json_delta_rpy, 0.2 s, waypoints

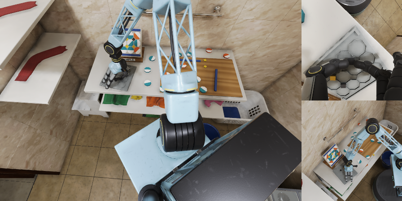R 643 5 37, -3 6 -100, 1 100 6, 12, tips 0 -20 158, 30 118 162, 0 15 160, -30 116 164. Camera -5 168 853, 40 -26 -88, -55 -84 0

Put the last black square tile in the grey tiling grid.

{"arm": {"position": {"x": 1.0, "y": 13.5, "z": -3.7}, "rotation": {"roll": -0.1, "pitch": -1.5, "yaw": -1.3}, "grip": 0.06, "thumb": {"thumb_x": 0.0, "thumb_y": 1.6, "thumb_z": -0.6}, "index": {"index_x": 0.0, "index_y": -0.4, "index_z": 0.3}, "middle": {"middle_x": 0.0, "middle_y": -0.9, "middle_z": -0.3}, "ring": {"ring_x": 0.0, "ring_y": 4.0, "ring_z": -3.6}}}
